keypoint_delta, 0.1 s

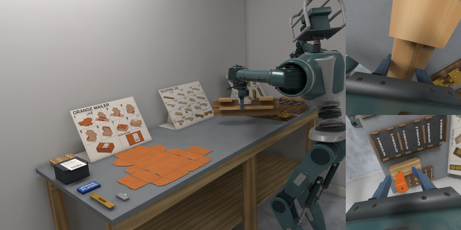R 911 313 2226, -12 99 10, -67 -16 72, 66. L 417 463 1872, -1 100 -1, 20 1 98, 58. Base. Camera 590, -2 25 97, 100 8 0

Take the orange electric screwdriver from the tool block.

R521489511469499484530500521 L500498500493499460509499539 B500500500
